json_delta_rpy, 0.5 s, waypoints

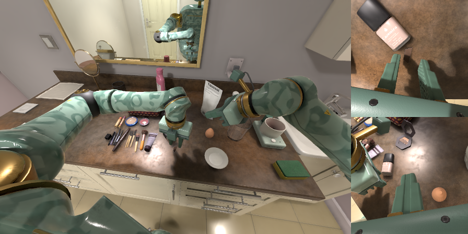R 507 82 177, 17 70 -69, 97 -23 0, 0. L 425 173 45, 0 0 -100, 14 -99 0, 29. Camera 170 39 471, 64 34 -69, 47 -88 0

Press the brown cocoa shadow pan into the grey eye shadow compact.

{"right": {"position": {"x": 0.0, "y": 0.1, "z": 0.0}}, "left": {"position": {"x": -7.0, "y": 1.1, "z": -20.1}, "rotation": {"roll": 0.0, "pitch": 0.0, "yaw": 1.3}}}
